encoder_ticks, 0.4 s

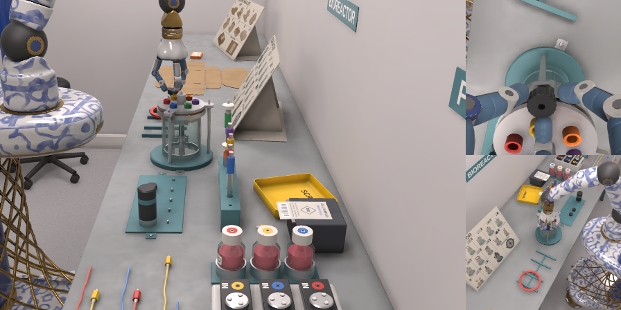R joints -55 23 -27 116 14 44 23, 399 210 196, 0 -1 -100, 100 -6 0, 32, tips 0 -24 147, 21 12 147, -20 12 147. Torso joints 578. Base. Camera 702 -1297 668, -7 91 -41, 100 9 3
1422,2311,1738,3370,2210,2553,2304,32,0,-24,147,21,12,147,-20,12,147,578,0,0,2048

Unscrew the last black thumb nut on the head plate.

1307,2341,1594,3370,2304,2572,2821,32,0,-24,147,21,12,147,-20,12,147,578,0,0,2048
